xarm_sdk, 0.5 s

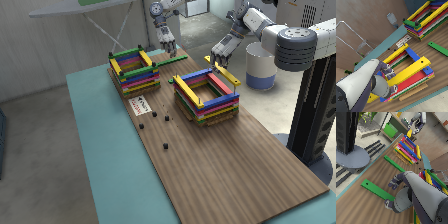R 420 -525 64, 0 0 -100, 9 100 0, 36, tips 15 21 124, 24 73 125, 6 72 125, -10 40 66, -21 39 59. L 408 -103 167, 0 1 -100, -100 10 0, 19, tips 15 -29 124, 24 -63 125, 7 -63 125, -10 -42 56, -22 -41 51. Base. Camera 999 694 756, -31 -72 -63, -88 46 -10
right.set_servo_cartesian([419.7, -524.6, 64.3, 179.8, -0.1, 174.6])
right.set_gripper_position(322)
right.move_thumb(15.0, 21.2, 123.9)
right.move_index(24.2, 72.8, 125.2)
right.move_middle(6.1, 72.3, 125.1)
right.move_ring(-10.0, 40.4, 66.1)
right.move_little(-21.0, 39.4, 59.4)
left.set_servo_cartesian([407.9, -102.9, 166.7, 180.0, 0.3, -95.7])
left.set_gripper_position(166)
left.move_thumb(15.0, -29.2, 124.3)
left.move_index(23.6, -63.0, 125.1)
left.move_middle(6.5, -62.8, 125.4)
left.move_ring(-10.0, -42.0, 56.1)
left.move_little(-21.8, -41.2, 51.1)
base.move(0.0, 0.0, 0.0)

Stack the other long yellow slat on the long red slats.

right.set_servo_cartesian([420.0, -523.7, 64.7, 179.9, 0.0, 174.6])
right.set_gripper_position(324)
right.move_thumb(15.1, 21.1, 123.9)
right.move_middle(6.0, 72.7, 125.1)
right.move_little(-21.6, 39.4, 59.6)
left.set_servo_cartesian([406.9, -104.8, 162.7, 179.9, 0.0, -95.9])
left.set_gripper_position(35)
left.move_thumb(17.0, -48.9, 118.4)
left.move_index(22.3, -53.7, 122.3)
left.move_middle(5.5, -52.4, 121.3)
left.move_ring(-10.1, -42.2, 55.9)
left.move_little(-21.4, -41.3, 51.0)
base.move(0.0, 0.2, 0.0)
